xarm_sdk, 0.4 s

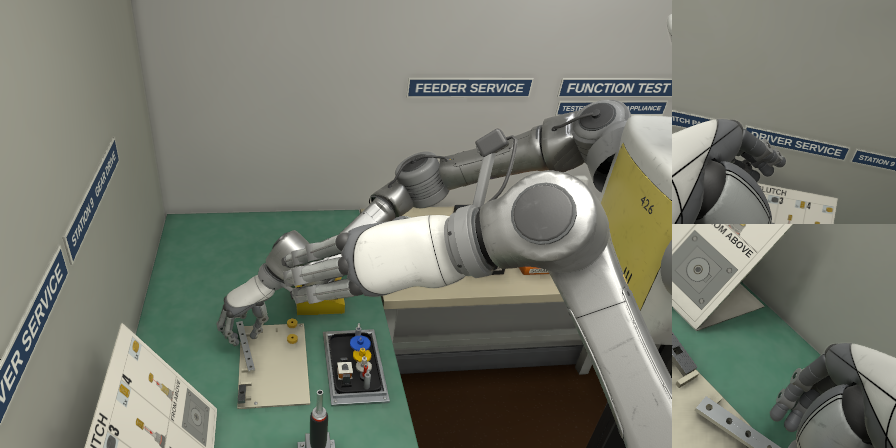R 792 -137 847, 4 1 -100, 94 33 4, 25, tips 15 30 134, 25 72 135, 7 72 135, -11 44 71. L 587 266 1394, 34 -66 -67, -90 -43 -3, 104, tips 9 10 133, 25 -112 135, 7 -113 135, -11 -113 131. Camera 600 762 1776, 0 -83 -56, -100 -2 4
right.set_servo_cartesian([791.5, -137.0, 847.5, 177.6, 0.1, 109.3])
right.set_gripper_position(209)
right.move_thumb(15.2, 30.0, 134.0)
right.move_index(25.2, 71.8, 135.5)
right.move_middle(6.7, 71.6, 135.2)
right.move_ring(-10.9, 43.6, 71.5)
left.set_servo_cartesian([586.6, 265.9, 1393.8, -177.4, -47.9, -66.2])
left.set_gripper_position(850)
left.move_thumb(8.8, 9.9, 133.1)
left.move_index(24.9, -112.5, 134.8)
left.move_middle(6.5, -112.5, 135.3)
left.move_ring(-11.4, -113.1, 131.3)

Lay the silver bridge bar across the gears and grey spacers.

right.set_servo_cartesian([790.8, -136.9, 829.0, 177.6, 0.1, 109.3])
right.set_gripper_position(197)
right.move_thumb(15.2, 31.0, 134.0)
right.move_index(25.2, 69.8, 135.5)
right.move_middle(6.7, 70.6, 135.2)
right.move_ring(-10.4, 43.6, 71.1)
left.set_servo_cartesian([586.6, 265.8, 1393.9, -177.3, -47.9, -66.2])
